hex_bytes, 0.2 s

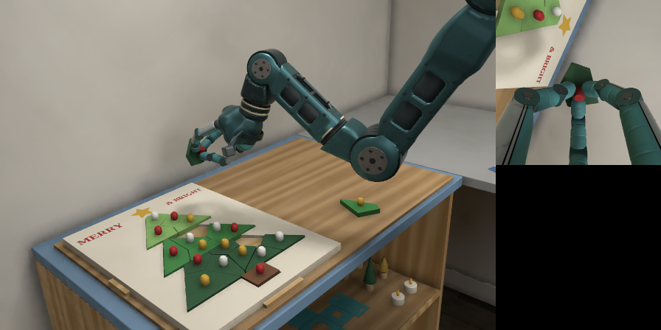R -121 385 1019, -75 54 39, -37 -82 43, 10, tips 0 -13 152, 12 7 152, -12 7 152. Base. Camera 566, -2 39 92, 100 6 0

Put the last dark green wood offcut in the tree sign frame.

95F6C978D9477B6C25FFF800800800800800800800800800800800800
